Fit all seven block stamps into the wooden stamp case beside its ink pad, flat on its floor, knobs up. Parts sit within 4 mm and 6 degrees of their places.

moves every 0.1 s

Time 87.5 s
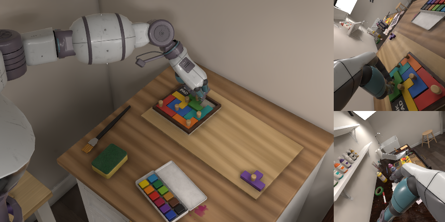C547 R616698328563552558559517421119t521486652i530630654m506630655e508765298 L521753500526595520429505570001t521457653i524427655m509445580e388687472

L499506500
L499505499t501494499i501507498m500500499
Lt500498499i500502499
L500502500t500501500i500499500m500500501
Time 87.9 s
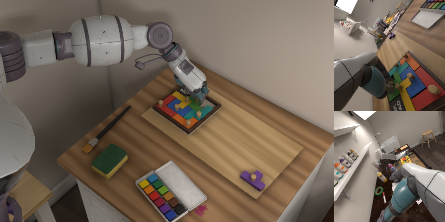C547 R616698328563552558559517421119t521486652i530630654m506630655e508765298 L521754500527594520428505570001t521457653i524427655m509445579e387688472

Lm500500501
L500501500t500501500i500499500
Li500499500
Lt500503500i499497500
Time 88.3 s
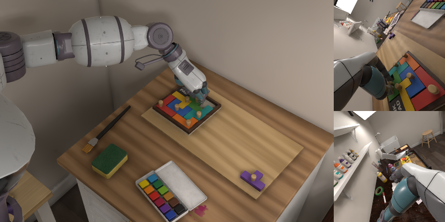C547 R616698328563552558559517421119t521486652i530630654m506630655e508765298 L521755500526594520428505570004t521459653i524425655m509445580e387688471

Lt500506500i499494500m500500502
Lm500499505
Lm500501508
Li500499500m500501505
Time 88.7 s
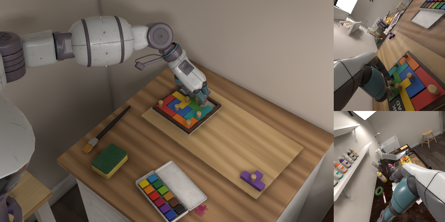C547 R616698328563552558559517421119t521486652i530630654m506630655e508765298 L521755500526594520428505570012t521464653i523419655m509445586e387688471

L500497500m500503506
L500493500t501501500i500499500m500501505
L500487500e499491502
L500484499e499489503
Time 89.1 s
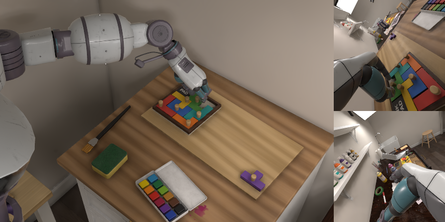C547 R616698328563552558559517421119t521486652i530630654m506630655e508765298 L521751500526594520428505569013t521465653i523418655m509447591e387687472

L503484495500503500500m500499502
L505488489500506500500
L510490481500510500500
L513489475500513500500
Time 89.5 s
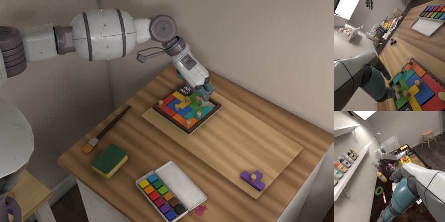C547 R615698328563552558559517421119t521486652i530630654m506630655e508765298 L524746494529594518436505576013t522465653i523418655m509446593e388684472

L517491467500516501500
L518491463500518501500e524498500
L520491461500519500500e527498499
L520492462500519500500e528499498
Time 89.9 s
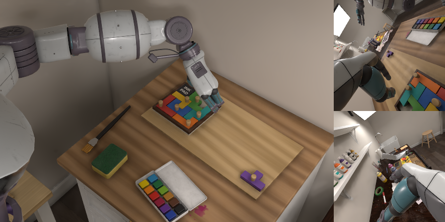C547 R616698328563552558559517421119t521486652i530630654m506630655e508764298 L531742479532594511456505590013t522465653i523418655m509446593e397684472

L520494462500519500500e531501497
L520496462501520500500e532501496
L520497461501520500500e533500495
L520497461500519501500
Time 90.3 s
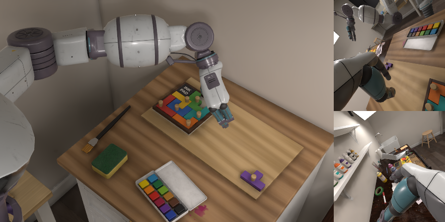C547 R616698328563552558559517421119t521486652i530630654m506630655e508765298 L539741464535594503482503598013t522465653i523418655m509446593e409684471

L520499461500519501500
L520500462500519500500
L520501462501519500500e537500489
L520502461501519500500e538498488
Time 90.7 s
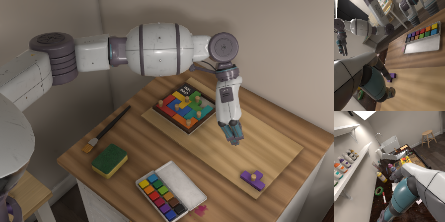C547 R616698328563552558559517421119t521486652i530630654m506630655e508765298 L547741448534594495509502600013t522465653i523418655m509446593e424685467

L521504461501519500500e539499486
L520507461500519500500e539502484
L519507465500517500500e537502483
L517505469501515500500e532501484
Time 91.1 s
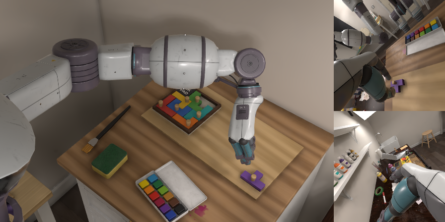C547 R616698328563552558559517421119t521486652i530630654m506630655e508765298 L555743432532594487533502594013t522465653i523418655m509446593e439686461

L513508476501512500500e526501486
L509510481500509500500
L506509489500506500500
L504508492500504500500
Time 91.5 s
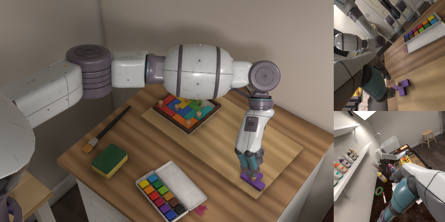C547 R616698328563552558559517421119t521486652i530630654m506630655e508765298 L558747425531594483545501589013t522465653i523418655m509446593e448687456

hold
L501503498
hold
hold
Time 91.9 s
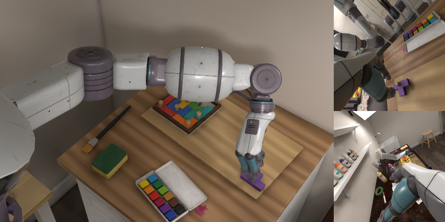C547 R616698328563552558559517421119t521486652i530630654m506630655e508765298 L559748425531594483545502589013t522465653i523418655m509446593e449687455

hold
L498504499
L497509498
L496515498501500500500
L497516498t500499500i500502500
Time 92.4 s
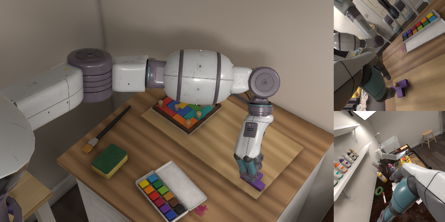C547 R616698328562552558559517421119t521486652i530630654m506630655e508765298 L558751424531594483545501589013t522465653i523418655m509446593e448689455

L498514499t500496500i501504500
L500510499t500497500i500504499m500500499
L501506500t500501500i500501500m499500500
Lt500499500i500501500
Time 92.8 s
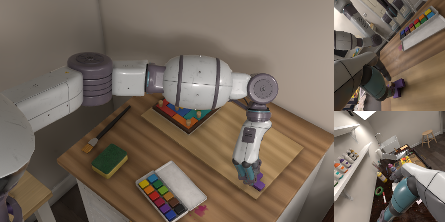C547 R616698328563552558559517421119t521486652i530630654m506630655e508765298 L557756424531594484545501589009t522463653i523422654m509446593e448691454

Lt500498500i500502500
Lt500500501i500501500
Lt499498500i500503500m501500500
Lt499496500i500504500
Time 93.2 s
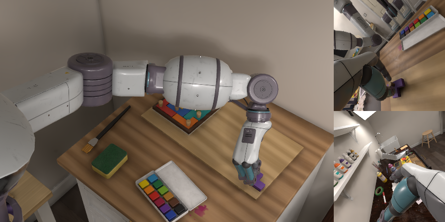C547 R616698328563552558559517421119t521486652i530630654m506630655e508765298 L557756424531594484545501589008t522463653i524423655m508446593e448692454

Lt500494500
Li500505500
Lt500498500i500504500
Lt500498499i500502499
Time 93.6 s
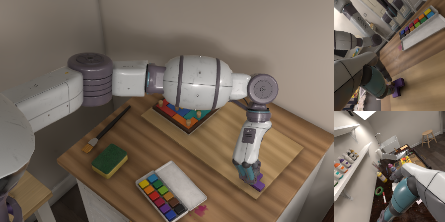C547 R616698328563552558559517421119t521486652i530630654m506630655e508765298 L557756424531594484545501589002t521458654i524426655m509446593e448692454

L500501500t501494498i501505498m500500497
Lt501490497i501508497m500501496
L500499500
L500496500m500500496
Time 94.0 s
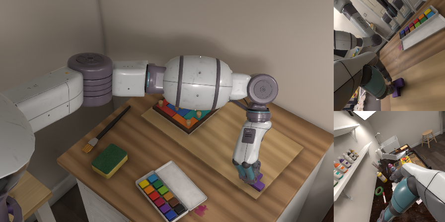C547 R616698328563552558559517421119t521486652i530630654m506630655e508765298 L557756424531594484545501589000t521457653i524427655m509446589e448692454

L500491500i501509498m500500496e499493503
L500484500m500500496e498490504
L500479500m500500496e498489505
L500478500e498490504
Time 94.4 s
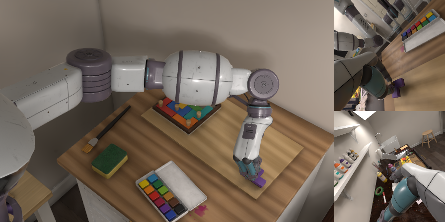C547 R616698328563552558559517421119t521486652i530630654m506630655e508765298 L557750424531594484545500589000t521457653i524427655m509446585e447688455

L499482500m500500496e499492504
L500487501e499494502
L500493501m500500497
hold
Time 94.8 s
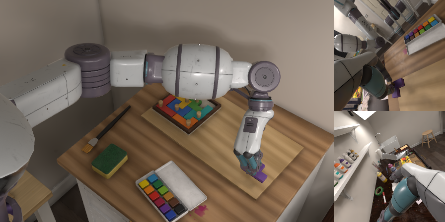C547 R616698328563552558559517421119t521486652i530630654m506630655e508765298 L557745424531594484545501589000t521457653i524427655m509446581e447686456

Lm500499498
hold
hold
L499499502500497499500
L498498505500494500500
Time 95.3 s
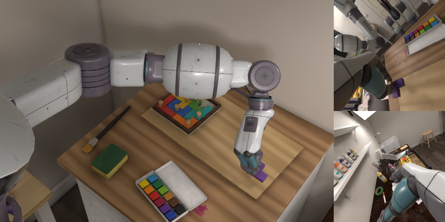C547 R616698328563552558559517421119t521486652i530630654m506630655e508765298 L557744424531594484544500590001t521457653i524427655m509445579e447686457

L496498509499490500500
L495497511499486500500
L493499513499483500500
L493499515500480500500e471500513
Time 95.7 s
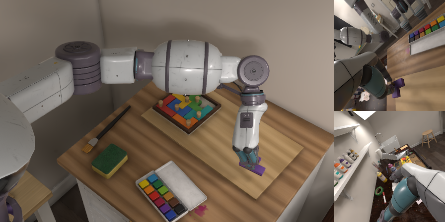C547 R616698328562552558559517421119t521486652i530630654m506630655e508765298 L556743429533594489527501596001t521457653i524427655m509445579e439687460

L493499516500479500500e470499513
L493497516499479500500e470499513
L492499516499480500500
L493499517499479499500
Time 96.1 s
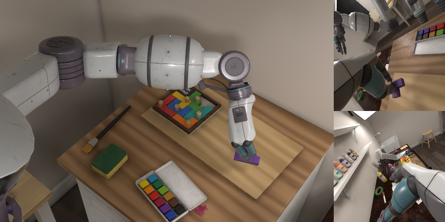C547 R615699328562552558559517421119t521486652i530630654m506630655e508765298 L553743435534594499499502600001t521457653i524427655m509445579e428687465

L494497517500479499500
L493499516499479499500
L493499516499480499500e474496508
L493499516499479500500
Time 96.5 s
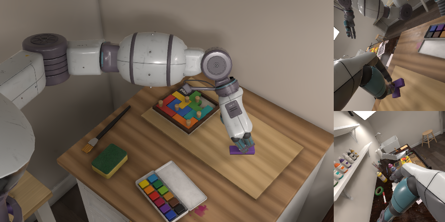C547 R616698328562552558559517421119t521486652i530630654m506630655e508765298 L550743442533594508470503595001t521457653i524427655m509445579e417687468

L494497517500479500500
L493500516500479500500
L494500516500480499500
L494499516500479499500
